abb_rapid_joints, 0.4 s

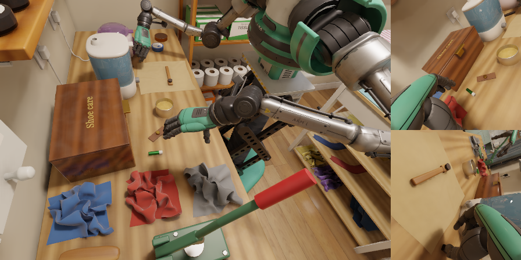R joints 25 17 18 82 52 -101 -116, 511 -324 55, 44 3 -90, -14 99 -4, 19, tips 15 23 124, 15 70 125, 6 44 74, -10 41 66, -21 39 60. L joints 138 100 -148 135 63 -45 20, 391 261 156, 8 -4 -100, -90 42 -9, 96, tips 15 12 123, 21 -106 124, 4 -106 125, -13 -107 122, -28 -104 102. Torso joints 339. Base. Camera 492 596 614, -21 -59 -78, -97 22 10
T_ROB_R: MoveAbsJ [24.5,17.0,17.6,81.8,51.9,-101.0,-116.3], vmax, fine, tool0;
T_ROB_R: g_MoveTo 18.6;
T_ROB_R: Set_thumb [15.1,23.4,124.1];
T_ROB_R: Set_index [14.9,70.4,125.0];
T_ROB_R: Set_middle [6.2,43.6,73.9];
T_ROB_R: Set_ring [-10.2,40.7,65.8];
T_ROB_R: Set_little [-21.1,38.8,59.9];
T_ROB_L: MoveAbsJ [137.7,99.8,-147.6,135.0,62.9,-45.4,20.2], vmax, fine, tool0;
T_ROB_L: g_MoveTo 96.0;
T_ROB_L: Set_thumb [15.1,12.0,123.1];
T_ROB_L: Set_index [21.1,-105.7,124.2];
T_ROB_L: Set_middle [4.0,-106.2,125.3];
T_ROB_L: Set_ring [-12.5,-106.9,121.6];
T_ROB_L: Set_little [-28.1,-104.4,102.2];
Set_torso [339.0];
Set_base [0.0,0.0,0.0];

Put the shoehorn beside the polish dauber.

T_ROB_R: MoveAbsJ [31.0,17.9,14.5,70.8,51.0,-97.7,-120.2], vmax, fine, tool0;
T_ROB_R: g_MoveTo 20.0;
T_ROB_R: Set_thumb [15.1,22.9,124.4];
T_ROB_R: Set_index [14.3,71.1,125.2];
T_ROB_R: Set_middle [6.1,43.8,74.0];
T_ROB_R: Set_ring [-10.3,40.8,65.8];
T_ROB_R: Set_little [-20.8,38.6,59.9];
T_ROB_L: Set_thumb [15.0,12.0,123.1];
T_ROB_L: Set_middle [3.9,-106.2,125.3];
Set_base [0.1,-0.1,0.0];
